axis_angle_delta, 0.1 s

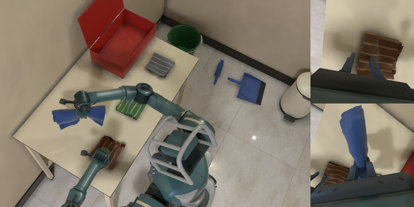R 598 -45 193, 23 -6 -97, 62 -76 20, 20. L 404 80 42, 18 -13 -97, 0 -99 14, 43. Base. Camera -18 490 1758, 18 -44 -88, -86 -50 7

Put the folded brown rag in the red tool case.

right position: 0.3 -1.0 0.8; rotation: 0.20 0.08 -0.98 9.2; gripper: 1.1
left position: 0.0 0.0 0.0
